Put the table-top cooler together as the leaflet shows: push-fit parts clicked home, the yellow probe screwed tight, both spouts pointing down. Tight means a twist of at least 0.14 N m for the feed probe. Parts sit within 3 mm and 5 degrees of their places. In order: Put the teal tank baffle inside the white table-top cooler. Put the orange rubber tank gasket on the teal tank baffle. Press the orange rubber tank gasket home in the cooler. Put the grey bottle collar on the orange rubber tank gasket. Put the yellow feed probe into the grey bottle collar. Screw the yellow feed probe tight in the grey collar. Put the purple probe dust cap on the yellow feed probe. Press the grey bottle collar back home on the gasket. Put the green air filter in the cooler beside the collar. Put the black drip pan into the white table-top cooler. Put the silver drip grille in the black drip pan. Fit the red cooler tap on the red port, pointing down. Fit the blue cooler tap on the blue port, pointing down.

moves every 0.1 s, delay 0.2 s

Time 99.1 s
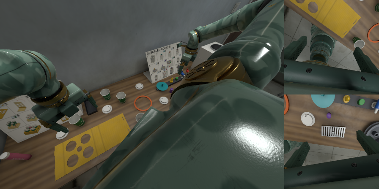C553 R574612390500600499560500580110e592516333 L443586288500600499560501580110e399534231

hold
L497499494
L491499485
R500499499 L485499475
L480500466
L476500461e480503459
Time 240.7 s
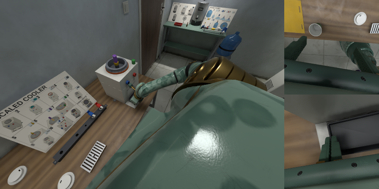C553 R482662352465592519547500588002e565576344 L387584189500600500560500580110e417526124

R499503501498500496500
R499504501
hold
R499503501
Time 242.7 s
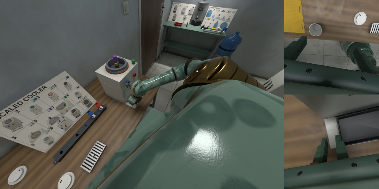C553 R479653341470594516547500588022e561576345 L387585189500600500560500580110e417526124

R480493450499498499506
R479494450499498499500
R478495450500498500503
R478497451500498500500
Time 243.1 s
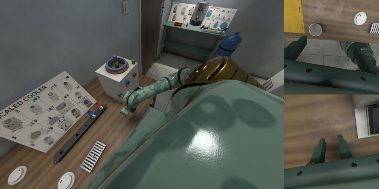C553 R471650320471595515545500590028e551589340 L387585189500600500560500580110e417526124

R477498451499498499504
R476499452e462524472
R474501452500499500503e461521470
R472505453500498500500
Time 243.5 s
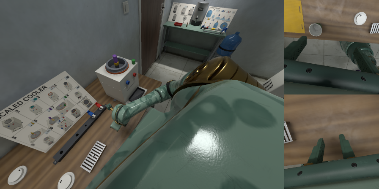C553 R461648298471595513542500591035e536600328 L387585189500600500560500580110e417526124

R471508454
R471509457499499499500
R472510459499499499500
R475508463e470501471
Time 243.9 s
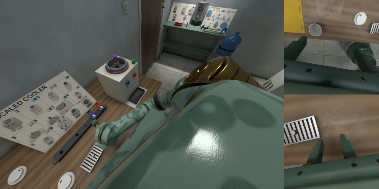C553 R448650278472595513540500592038e520607313 L387584189500600500560500580110e417526124

R479504468499499500500e475499477
R485501476e482499482
R491501483499499500500
R496500491
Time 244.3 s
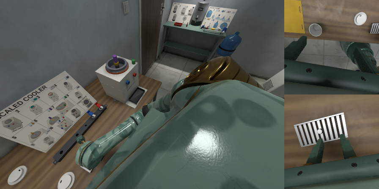C553 R438653263473595512539500592038e509608301 L387585189500600500560500580110e417526124

hold
hold
hold
R500500500
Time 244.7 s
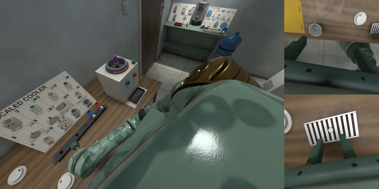C553 R436653259473595511539500592038e507607299 L387584189500600500560500580110e417526124

R499501501
R495505503
R491509505
R490512504
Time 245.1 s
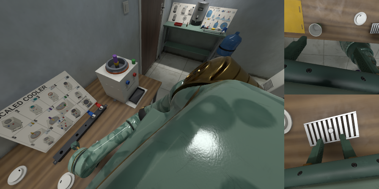C553 R435654260473595511539500592038e507607300 L387584189500600500560500580110e417526124

R492513503
R495512503
R497509502
R499505501
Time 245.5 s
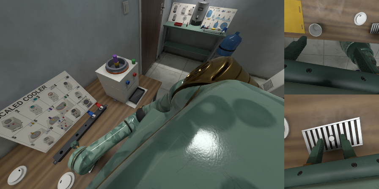C553 R432660261473596511539500592038e504606300 L387584189500600500560500580110e417526124

hold
hold
R500500500500500500462
hold
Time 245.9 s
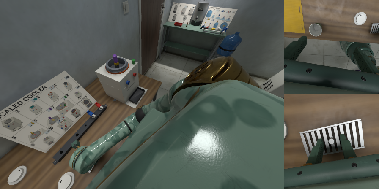C553 R431661262473595511538500592038e504606300 L387584189500600500560500580110e417526124

hold
hold
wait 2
R502491502
R505483506
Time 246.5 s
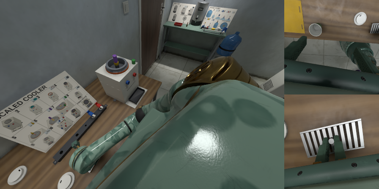C553 R431661262473595511538500592013e504606300 L387584189500600500560500580110e417526124

R512482518501501500500e511500516
R519485530501502501500e520500525
R524487538e528499531
R528488542501502500500e532497533
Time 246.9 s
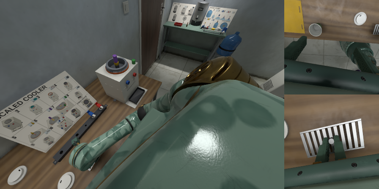C553 R435655267472595512539500592013e510606307 L387585189500600500560500580110e417526124

R529489544501502501500e533494534
R528489543501502501500e534491534
R528489543
R529490544501502500500
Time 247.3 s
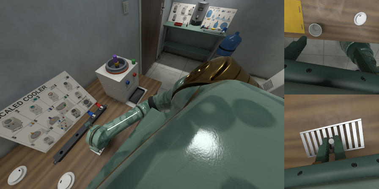C553 R447650285471595513542500591013e524604321 L387585189500600500560500580110e417526124

R530491544501502501500
R530491544
R529491543501501501500
R529492543501502501500
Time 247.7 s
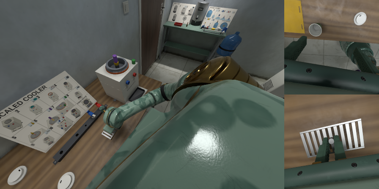C553 R459646304470594515544500590013e541595334 L387584189500600500560500580110e417526124

R529493543
R529493543500501501500e536461520
R530494544e535459517
R529496543501501501500e532460512
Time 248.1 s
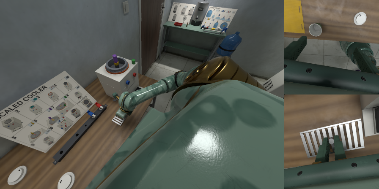C553 R472643323469594516546500589013e558581344 L387584189500600500560500580110e417526124

R528499544
R527501545501501501500
R522505546
R516508546501500501500
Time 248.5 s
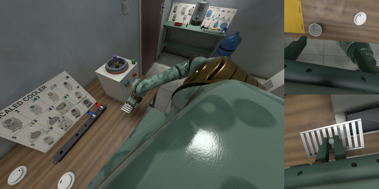C553 R484642342468593517547500588013e570564348 L387585189500600500560500580110e417526124

R510506543501500501500
R506502536501501501500
R504500527
R503500518
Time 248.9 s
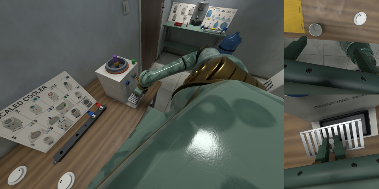C553 R491645361467593518547500588013e573559348 L387585189500600500560500580110e417526124

R502499509
R501499503
R500500500500500501500
R500500499
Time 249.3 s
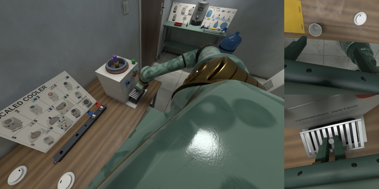C553 R492645368467593518548500588013e572558349 L387585189500600500560500580110e417526124

hold
R500500500
R498505501499500501500
R496511502497499502500
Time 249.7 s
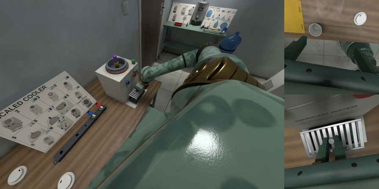C553 R491645368466592518548500588013e573558349 L387585189500600500560500580110e417526124

R497513501
R498511501499500501500
R500509500
R500508500
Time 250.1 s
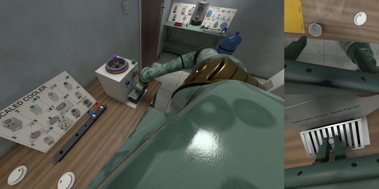C553 R490650369464592515547504588013e571562348 L387585189500600500560500580110e417526124

R500505501
R501502501
R501501501501500500500
R501501501
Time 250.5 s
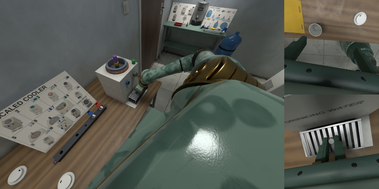C553 R490653369464592515547504588013e570563348 L387585189500600500560500580110e417526124

R501501500502500499500
R501501499503500498500
R501501498
R502500497
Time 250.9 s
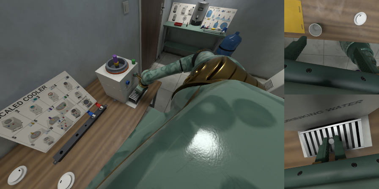C553 R491654369465592517547501588013e570564348 L387585189500600500560500580110e417526124

R502500498499500498500
R500501499498500496500
R499503500497500495500
R499502501496500494500
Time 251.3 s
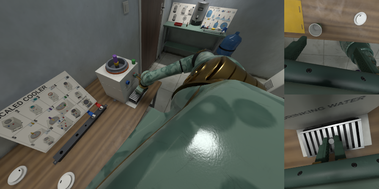C553 R491654369467593517547500588013e569565348 L387585189500600500560500580110e417526124

R499501501
hold
hold
hold
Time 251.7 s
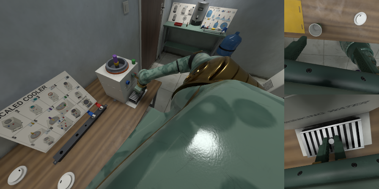C553 R490655369473595513547501588013e567566348 L387585189500600500560500580110e417526124

R500504500
R500509501500500499500
R500511501
R499509500
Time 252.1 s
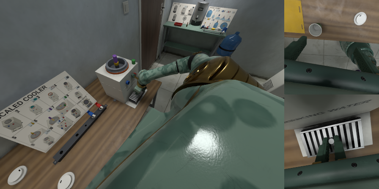C553 R490657369474596514547500588013e566567348 L387585189500600500560500580110e417526124

R500505499
hold
hold
hold
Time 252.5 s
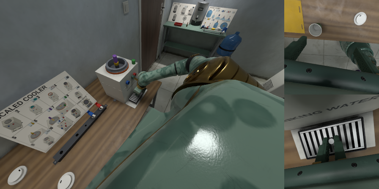C553 R490659369474596514547500588013e565569348 L387585189500600500560500580110e417526124

hold
R500500501500500500518
hold
R500500500
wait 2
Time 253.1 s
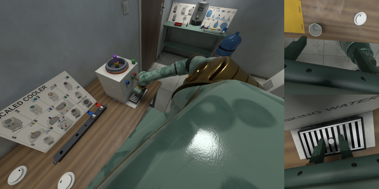C553 R490660369474596513547500588031e565569348 L387585189500600500560500580110e417526124

hold
R503489498
R505478494
R502472483499501498500
R496472471498501496506
R490474462497501495500
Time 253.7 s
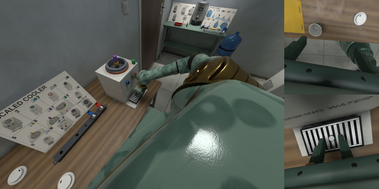C553 R491653367475596514547500588031e568564349 L387585189500600500560500580110e417526124

R485477457497501495504
R481480455497501495500
R477483455496500495504
R472486457496500495500
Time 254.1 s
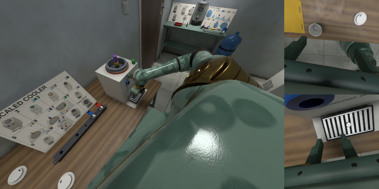C553 R487642350481598511549500587041e565566350 L387585189500600500560500580110e417526124

R468489460497500495506
R462492466498500495500
R457495473498500496500
R452499483497500496500
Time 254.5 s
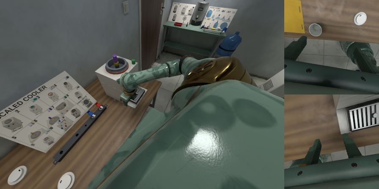C553 R474637333488599506549500587051e547576349 L387585189500600500560500580110e417526124

R450503493497500496500
R450505502498499497500
R450506508499499498500
R452506513499500498500
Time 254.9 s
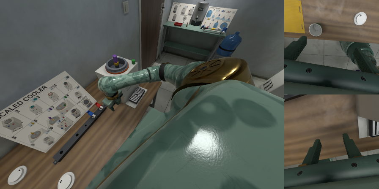C553 R453637327495600503549500587051e523581345 L387585189500600500560500580110e417526124

R455506516499500498500
R461506516499499499500
R467505515
R476503512500500500500
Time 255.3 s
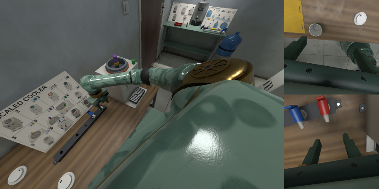C553 R433640332500600501548499588051e503580338 L387585189500600500560500580110e417526124

R484502509
R492501505
hold
R501500501
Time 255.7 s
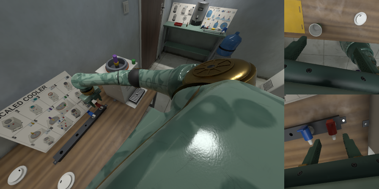C553 R423641337501600500547499588051e495578334 L387585189500600500560500580110e417526124

hold
hold
hold
R500510501
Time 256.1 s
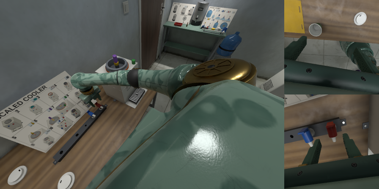C553 R423641337500600501547499588051e495578334 L387585189500600500560500580110e417526124

R499521502500499500500
R499526502
R500527501
R501523500
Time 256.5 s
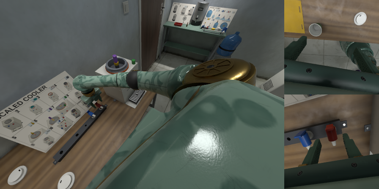C553 R423649338501600500547499588051e494580331 L387585189500600500560500580110e417526124

R501516500
R500508500
hold
hold
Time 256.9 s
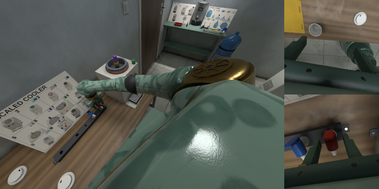C553 R423656337500600500547499588051e492582328 L387585189500600500560500580110e417526124

R500499500500500501460
R500499500500500500460
R501500501500500500460
R500500500500500500475
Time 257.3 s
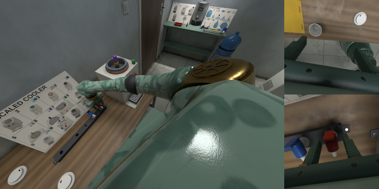C553 R423656337500600500547500588025e492582328 L387585189500600500560500580110e417526124

hold
hold
hold
R501490500
R501480500500499501500
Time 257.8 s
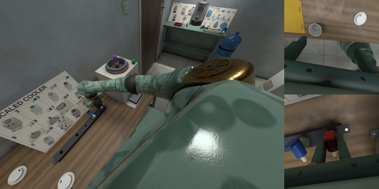C553 R423656337500600500547500588024e492582328 L387585189500600500560500580110e417526124

R500478500502498503500
R500481500503496506500
R501481499505493509500
R504479497506491512500
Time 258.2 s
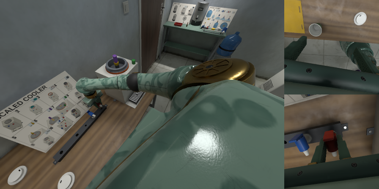C553 R423649337497600503545499590024e497581333 L387585189500600500560500580110e417526124

R507478495506491513500
R510479494506491514500
R512480493506492514500e536500516
R515480493505492515500
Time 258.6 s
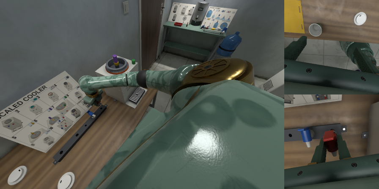C553 R425640336478597510533498594024e511583340 L387585189500600500560500580110e417526124

R518482493505493515500
R520483493505494515500
R522483492504495516500
R525484493504496517500
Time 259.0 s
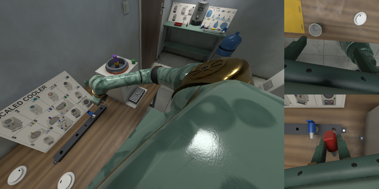C553 R432632333456589514523497597024e529583345 L387584189500600500560500580110e417526124

R528486494504498517500
R530487494504500517500
R531488495504501518500
R532488496504502518500
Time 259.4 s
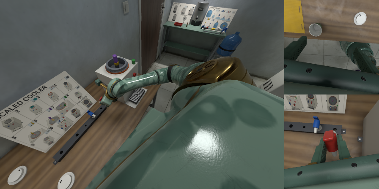C553 R443625330435574516520496598024e550581346 L387584189500600500560500580110e417526124

R534490497504504517500
R536492498504506516500
R538493499504507516500
R539494500505508515500e537487484
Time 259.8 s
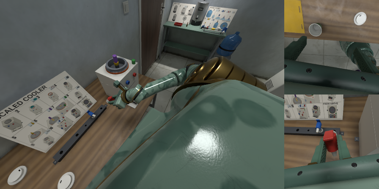C553 R457620328419554523526497597024e571576341 L387584189500600500560500580110e417526124

R540496501505509514500e531487484
R541497502505510514500e527488484
R543498503506510514500e524489484
R545499504506511514500e520491486
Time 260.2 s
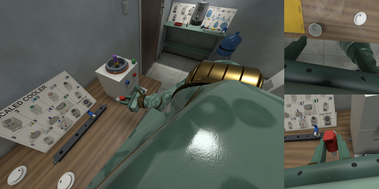C553 R475617328413534536538498593024e585570334 L387584189500600500560500580110e417526124

R548500506506511513500
R549501507507511512500
R545502506506509511500
R538502506505508509500
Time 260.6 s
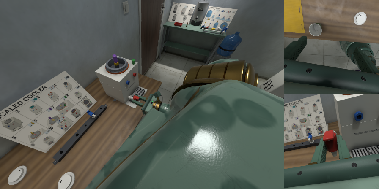C553 R494616330415513551551499586024e593565330 L387585189500600500560500580110e417526124

R529502505504506506500
R520503504503505503500
R511502503
hold
